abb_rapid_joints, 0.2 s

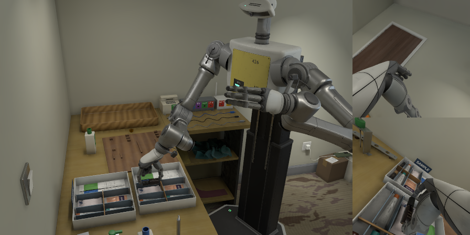R joints 34 10 -47 87 -1 -96 80, 641 -60 96, -6 2 -100, 88 -47 -7, 47, tips 12 8 134, 17 94 135, 7 48 70, -11 46 62. L joints 7 67 0 128 9 -18 135, 593 327 609, 54 -84 -2, -79 -50 -35, 104, tips 9 10 133, 25 -112 135, 7 -113 135, -11 -113 131. Torso joints 860. Base. Camera 1276 918 930, -57 -71 -41, -79 62 1
T_ROB_R: MoveAbsJ [33.8,10.2,-47.3,87.0,-1.3,-95.7,79.5], vmax, fine, tool0;
T_ROB_R: g_MoveTo 46.6;
T_ROB_R: Set_thumb [11.7,8.2,133.9];
T_ROB_R: Set_index [16.6,93.6,135.3];
T_ROB_R: Set_middle [7.0,48.3,69.5];
T_ROB_R: Set_ring [-10.7,45.6,62.0];
T_ROB_L: MoveAbsJ [6.9,66.7,0.0,128.4,8.9,-18.1,134.7], vmax, fine, tool0;
T_ROB_L: g_MoveTo 103.7;
T_ROB_L: Set_thumb [8.8,9.9,133.1];
T_ROB_L: Set_index [24.9,-112.5,134.8];
T_ROB_L: Set_middle [6.5,-112.5,135.3];
T_ROB_L: Set_ring [-11.4,-113.2,131.3];
Set_torso [860.0];
Set_base [0.0,0.0,0.0];

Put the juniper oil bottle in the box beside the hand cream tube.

T_ROB_R: MoveAbsJ [39.2,4.7,-48.8,77.2,-0.2,-93.0,82.0], vmax, fine, tool0;
T_ROB_R: g_MoveTo 31.0;
T_ROB_R: Set_thumb [11.6,16.1,133.8];
T_ROB_R: Set_index [16.3,86.6,135.4];
T_ROB_R: Set_middle [7.0,48.4,69.6];
T_ROB_R: Set_ring [-10.7,45.7,61.9];
T_ROB_L: MoveAbsJ [6.7,66.6,0.1,128.4,8.8,-17.9,134.7], vmax, fine, tool0;
Set_torso [861.1];
